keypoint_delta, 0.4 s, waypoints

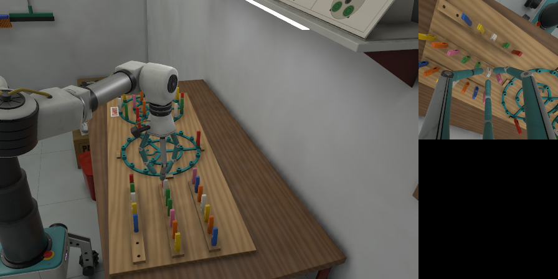R -98 644 805, 0 100 -1, -26 1 97, 28, tips 0 -20 199, 18 10 199, -18 10 199. Base. Camera 769, 4 54 84, 100 -7 0

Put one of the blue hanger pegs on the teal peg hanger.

R452513362500501497498500506t500500500i500500500m500500500 B500500500
